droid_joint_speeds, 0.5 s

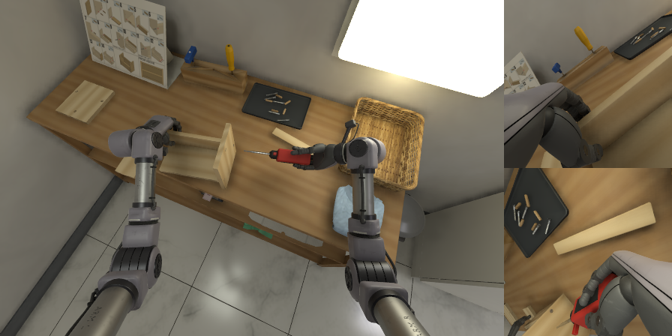R joints 21 9 90 56 -90 100, 571 -139 888, 13 99 -5, 23 -8 -97, 17, tips 0 28 122, 20 42 117, 5 78 127, -14 81 122, -32 67 109. L joints 26 7 80 22 -60 -18, 657 284 838, 18 -7 -98, -95 25 -19, 35, tips 16 -22 124, 23 -73 125, 5 -71 125, -13 -76 121, -33 -70 109. Torso joints 438. Base. Head 0 66. Camera 219 0 1528, 41 0 -91, 0 -100 0

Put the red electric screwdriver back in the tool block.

[0.00, 0.00, 0.00, 0.00, 0.00, 0.00, 0.98, 0.000, 0.000, 0.000, 0.000, 0.000, 0.000, 0.000, 0.000, 0.000, 0.000, 0.000, 0.000, 0.000, 0.000, 0.000, 0.03, 0.01, 0.12, -0.02, -0.14, 0.06, 0.62, 0.000, 0.000, 0.000, 0.000, 0.000, 0.000, 0.000, 0.000, 0.000, 0.000, 0.009, -0.001, 0.000, -0.002, 0.000, 0.000, 0.000, 0.000, 0.000, 0.00, 0.00]
